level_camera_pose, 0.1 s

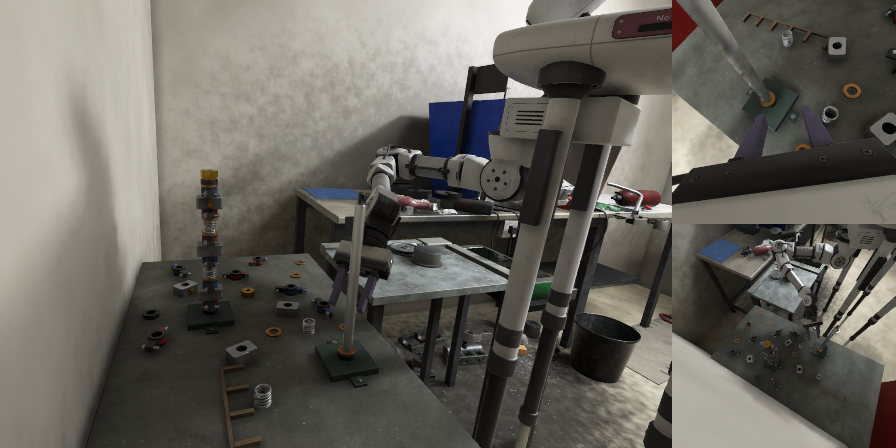R 48 323 655, -31 70 -65, -90 1 43, 49. Base. Camera 1167, 2 25 97, 100 -8 0
R512581414469570435410501543049 B500500500

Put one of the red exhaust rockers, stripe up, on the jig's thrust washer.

R504580424464570439414501552049
